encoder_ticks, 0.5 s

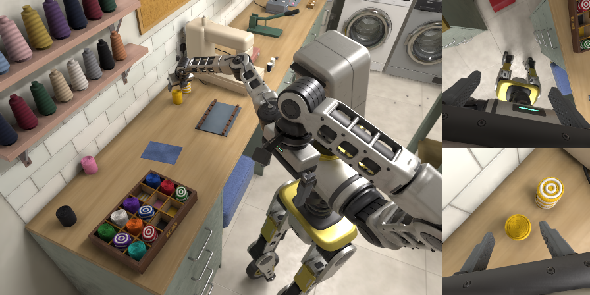R joints 71 106 -97 54 -94 47 46, 139 -865 107, 2 -54 -84, -100 -4 0, 73. L joints 157 26 -102 93 -29 105 -111, 267 83 482, 0 0 -100, 0 -100 0, 110. Torso joints 470. Base. Camera 582 379 993, -34 -61 -71, -88 48 1
2857,3250,943,2664,974,2582,2567,73,3838,2342,883,3105,1721,3248,786,110,470,0,0,2048

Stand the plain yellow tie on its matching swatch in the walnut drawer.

2862,3220,893,2620,1018,2548,2548,73,3838,2341,883,3105,1721,3248,786,110,470,0,0,2048
